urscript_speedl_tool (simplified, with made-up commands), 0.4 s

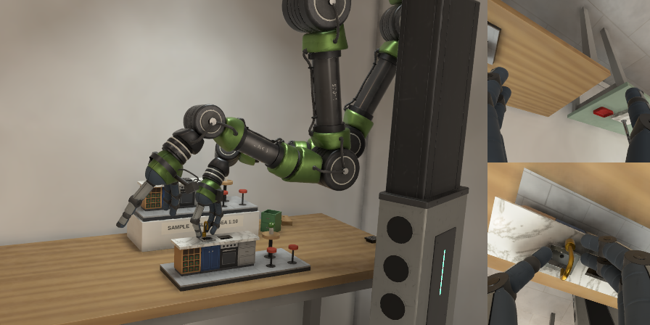R -92 449 1466, -7 99 9, 55 -4 83, 32, tips 0 -27 146, 12 22 147, -12 21 147. L -194 307 1105, -34 91 22, -54 0 -84, 126, tips 0 75 145, 12 -74 147, -12 -74 147. Base. Camera 580, 1 17 99, 100 -4 0

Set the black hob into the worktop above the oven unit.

right: speedl(in_tool([0.001, -0.001, 0.000, 0.00, 0.00, 0.00]), a=5)
right: rq_move(198)
right: set_thumb([0.000, 0.012, 0.000])
right: set_index([0.000, 0.000, 0.000])
right: set_middle([0.000, 0.000, 0.000])
left: speedl(in_tool([0.000, 0.000, 0.000, 0.00, 0.00, 0.00]), a=5)
left: rq_move(0)
left: set_thumb([0.000, 0.000, 0.000])
left: set_index([0.000, 0.000, 0.000])
left: set_middle([0.000, 0.000, 0.000])
set_base([0.000, 0.000, 0.000])
